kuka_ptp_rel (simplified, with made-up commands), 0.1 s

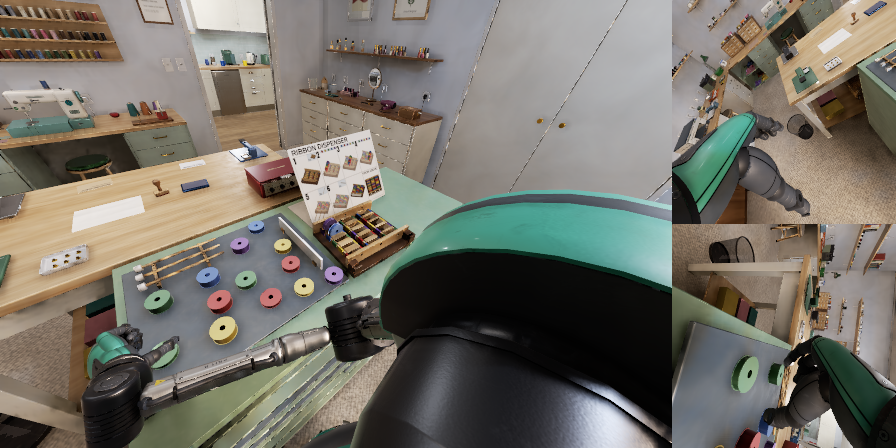R joints 32 10 -65 100 -24 -80 5, 500 25 74, 52 -55 -65, 72 69 -1, 46, tips 15 5 125, 15 89 126, 6 43 74, -10 40 66, -21 39 60. L joints -14 86 62 107 90 -98 14, 396 451 455, 0 0 -100, -100 0 0, 96, tips 15 12 123, 21 -106 124, 4 -106 125, -13 -107 122, -28 -104 102. Torso joints 343. Base. Head -48 37. Camera 102 -64 563, 50 -59 -63, -74 -67 4

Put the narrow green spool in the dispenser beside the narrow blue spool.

R: PTP_REL {A1 -0.60, A2 -0.18, A3 -0.55, A4 -1.03, A5 -0.90, A6 0.76, A7 1.00}
